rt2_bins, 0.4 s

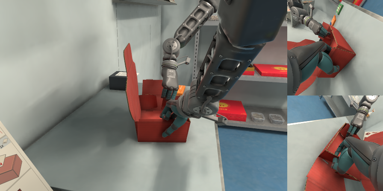R 26 -109 904, 19 -8 -98, -7 99 -10, 0, tips 18 36 105, 20 50 106, 7 45 63, -10 43 56. L 50 103 896, 48 -11 -87, 2 99 -12, 27, tips 14 -30 123, 22 -73 125, 6 -70 124, -10 -44 55. Base. Camera 106 733 1254, 2 -94 -35, -100 -2 0

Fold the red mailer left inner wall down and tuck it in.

0 128 128 128 128 128 128 255 128 128 128 128 128 128 128 128 128 128 128 128 128 128 122 128 128 128 219 129 134 130 129 125 129 127 126 128 128 128 128 128 128 128
